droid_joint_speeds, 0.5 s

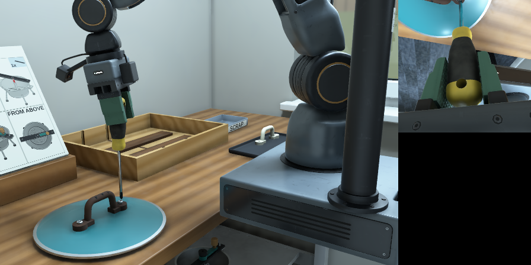R joints -42 18 106 2 66 15, 354 270 208, -15 -8 -99, 44 -90 1, 32. Torso joints 519. Base. Camera -207 797 368, 56 -79 -25, -81 -58 -1

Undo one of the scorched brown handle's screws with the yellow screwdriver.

[0.09, -0.11, 0.16, 0.29, -0.26, 1.76, 0.77, 0.000, 0.000, 0.000, 0.000]
